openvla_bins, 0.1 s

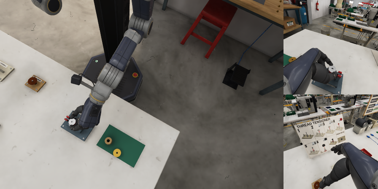R -545 -200 499, 16 80 57, -96 27 -12, 96, tips 15 -12 123, 21 106 124, 4 106 125, -13 107 122, -28 104 102. L -259 102 613, -77 29 57, -11 -93 34, 10, tips 16 -29 125, 15 -64 126, 7 -44 67, -10 -41 59, -22 -40 53. Base. Camera 724, 9 -35 -93

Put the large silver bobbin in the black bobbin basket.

128 128 128 128 128 128 255 128 128 128 128 128 128 128 128 128 128 128 128 128 128 128 128 128 130 128 128 128 0 128 128 128 128 128 128 128 128 128 128 128 128 128 128 128 128 128 128
